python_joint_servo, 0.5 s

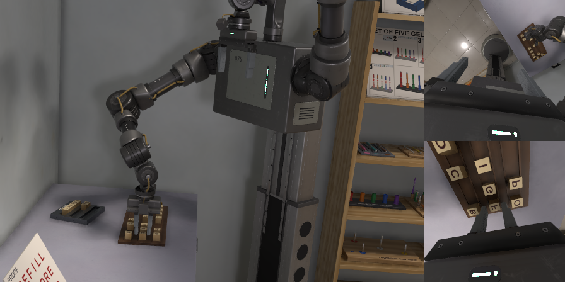R joints 58 24 -104 92 -63 -30 -79, 400 -172 792, 0 0 -100, -80 60 0, 31. L joints 153 20 -100 130 -54 52 -147, 299 105 1378, 0 0 -100, 0 -100 0, 110. Torso joints 888. Camera 1383 1297 1562, -63 -74 -24, -77 63 8
right.servo_j([1.011, 0.414, -1.818, 1.602, -1.096, -0.525, -1.376])
right.gripper.move(0.031)
left.servo_j([2.668, 0.357, -1.741, 2.277, -0.939, 0.899, -2.574])
left.gripper.move(0.110)
torso.move(0.888)

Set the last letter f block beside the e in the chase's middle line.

right.servo_j([0.999, 0.408, -1.822, 1.576, -1.075, -0.525, -1.399])
right.gripper.move(0.000)
